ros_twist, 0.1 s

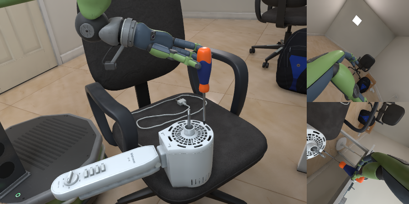R 44 -788 780, -22 -96 -17, 96 -18 -24, 20, tips 27 49 145, 24 87 145, 6 82 147. L 533 -87 1015, 38 -88 -27, -92 -36 -12, 118, tips 15 27 141, 23 -110 144, 6 -110 144. Camera -432 -980 987, 72 47 -52, 50 -86 -10

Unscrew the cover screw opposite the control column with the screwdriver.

right_twist: {linear: {x: 0.027, y: 0.012, z: -0.004}, angular: {x: -0.02, y: -0.04, z: -1.11}}
right_gripper: {position: 0.006}
right_thumb: {thumb_x: 0.000, thumb_y: 0.000, thumb_z: 0.000}
right_index: {index_x: 0.000, index_y: 0.000, index_z: 0.000}
right_middle: {middle_x: 0.000, middle_y: 0.000, middle_z: 0.000}
left_twist: {linear: {x: 0.003, y: 0.000, z: -0.002}, angular: {x: 0.00, y: 0.00, z: 0.00}}
left_gripper: {position: 0.118}
left_thumb: {thumb_x: 0.000, thumb_y: 0.000, thumb_z: 0.000}
left_index: {index_x: 0.000, index_y: 0.000, index_z: 0.000}
left_middle: {middle_x: 0.000, middle_y: 0.000, middle_z: 0.000}
